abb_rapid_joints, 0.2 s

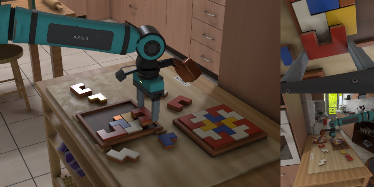R joints -4 17 86 0 77 -17, 823 49 63, 0 0 -100, -35 94 0, 76. Camera 639 -1027 704, 13 87 -47, 99 -15 0
MoveAbsJ [-3.7,16.9,85.7,0.0,77.4,-16.7], vmax, fine, tool0;
g_MoveTo 76.5;

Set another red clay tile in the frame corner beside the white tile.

MoveAbsJ [-3.6,17.0,85.8,0.0,77.2,-16.3], vmax, fine, tool0;
g_MoveTo 68.6;
